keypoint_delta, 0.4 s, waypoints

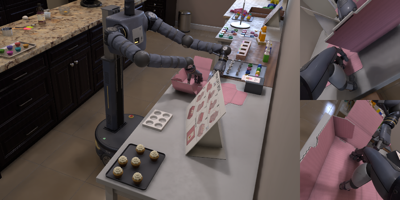R 311 948 1795, 2 100 0, 63 -1 78, 84, tips 15 -2 124, 21 97 125, 4 96 125, -13 97 122, -28 97 106. L 481 957 1885, -9 98 -16, 45 18 87, 27, tips 16 -18 107, 17 -76 107, 6 -43 74, -10 -40 66, -22 -39 60. Base. Camera 964, 1 52 86, 100 -3 0

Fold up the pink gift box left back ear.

R498517499492499495497502503t502497500i500500500m500504501r500500499l500500500 L498511491502500503500498494t500500500i500499500m500500500r500500500l501500500 B500500500
